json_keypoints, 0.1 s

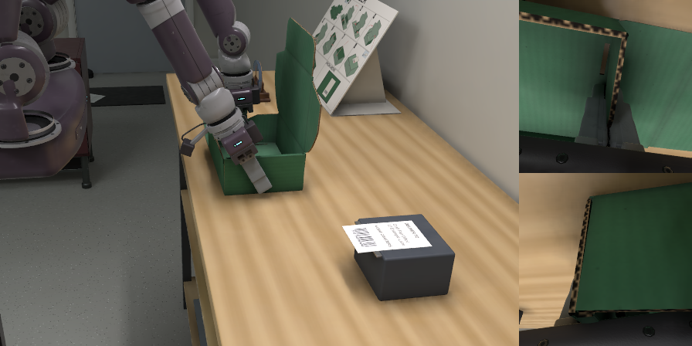R 475 -141 24, 49 -11 -87, 0 99 -12, 20. L 476 98 21, 8 0 -100, 1 100 0, 6. Base. Camera 245 -1215 571, 19 88 -43, 98 -19 3
{"right": {"points": [416.6, -127.9, 128.0, 475.0, -160.6, 26.4, 475.0, -120.6, 21.5]}, "left": {"points": [466.1, 97.3, 140.9, 476.1, 110.7, 21.3, 476.0, 84.3, 21.2]}, "base": [0.0, 0.0, 0.000]}

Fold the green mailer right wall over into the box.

{"right": {"points": [416.0, -125.3, 116.8, 475.4, -161.3, 16.9, 476.2, -121.9, 11.1]}, "left": {"points": [464.8, 97.8, 136.1, 474.6, 108.1, 16.5, 474.5, 87.8, 16.5]}, "base": [0.1, 0.0, 0.000]}
